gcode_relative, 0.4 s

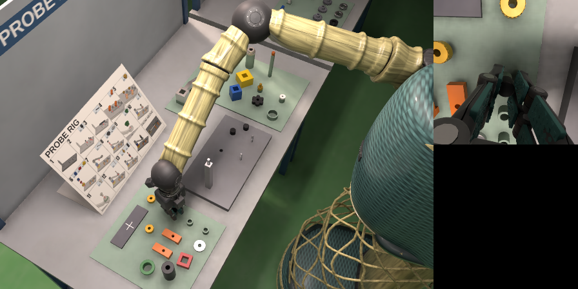R 700 219 42, -1 0 -100, -45 -89 1, 18. Base. Camera 401 727 1281, 16 -53 -83, -95 -31 1

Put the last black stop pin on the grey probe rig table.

G91 G1 X-0.6 Y-1.8 Z48.6 A0.0 B0.0 C0.0 S7.5
